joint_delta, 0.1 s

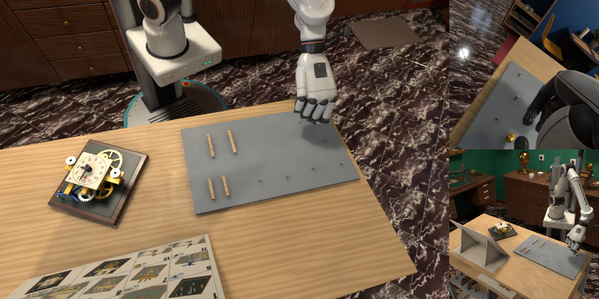R joints -31 17 109 -68 47 82, 637 214 43, 7 -3 -100, 92 -39 8, 9, tips 24 45 155, 25 88 157, 9 62 105, -14 57 94, -30 56 85. Torso joints 391. Base. Camera 870 -300 661, -38 30 -87, 55 83 5

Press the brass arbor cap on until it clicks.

R496514501480491533500t500500500i500500500m500500500r500500500l500500500 B500500500
